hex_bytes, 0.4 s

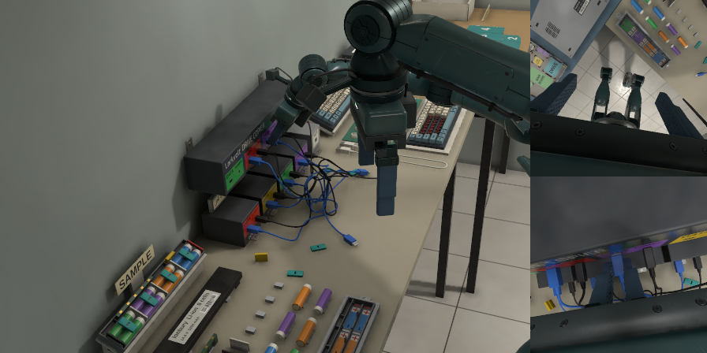R -31 739 1383, -46 86 21, 42 0 91, 15. L 109 449 710, 0 100 0, -6 0 100, 110. Base. Camera 915, -4 52 85, 100 7 0

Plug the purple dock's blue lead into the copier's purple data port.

83D7FC82A80184A7FEFFF800800800800800800000800800800
